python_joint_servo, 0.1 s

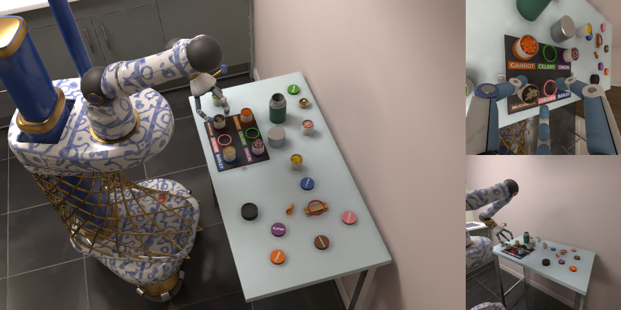R joints 2 65 63 139 76 -93 47, 369 156 826, 55 -33 -77, -14 -94 31, 57, tips 0 -38 147, 26 15 145, -35 22 147. Torso joints 526. Camera 634 -973 2139, -12 58 -80, 99 13 -6
arm.servo_j([0.043, 1.142, 1.093, 2.419, 1.326, -1.616, 0.815])
arm.gripper.move(0.057)
arm.move_thumb(0.000, -0.038, 0.147)
arm.move_index(0.026, 0.015, 0.145)
arm.move_middle(-0.035, 0.022, 0.147)
torso.move(0.526)

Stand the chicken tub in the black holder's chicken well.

arm.servo_j([0.164, 1.030, 1.200, 2.413, 1.359, -1.561, 0.623])
arm.gripper.move(0.077)
arm.move_thumb(0.000, -0.047, 0.147)
arm.move_index(0.039, 0.022, 0.146)
arm.move_middle(-0.041, 0.024, 0.147)
torso.move(0.527)
